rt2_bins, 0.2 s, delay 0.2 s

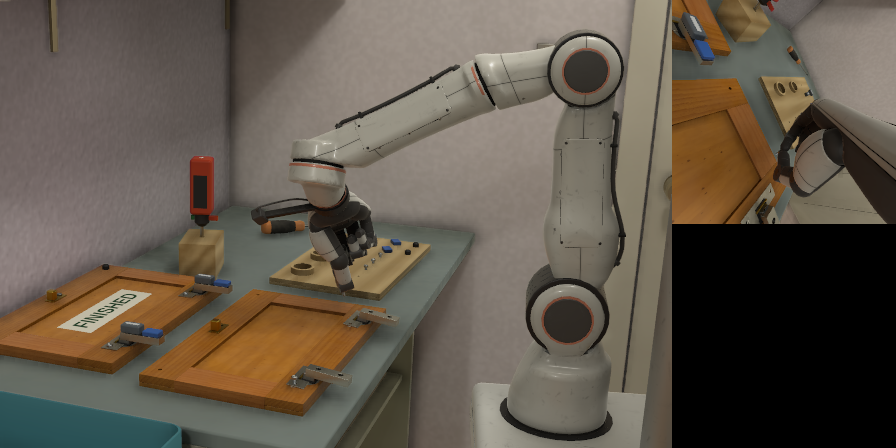R 408 -182 847, -32 -8 -95, 19 -98 2, 0, tips 24 54 154, 26 77 157, 9 62 97, -14 58 86, -30 57 78. Camera 273 1383 1391, 10 -96 -26, -99 -11 3

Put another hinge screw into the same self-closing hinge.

0 131 167 128 129 128 116 255 128 128 128 128 128 128 128 128 128 128 128 128 128 128 128
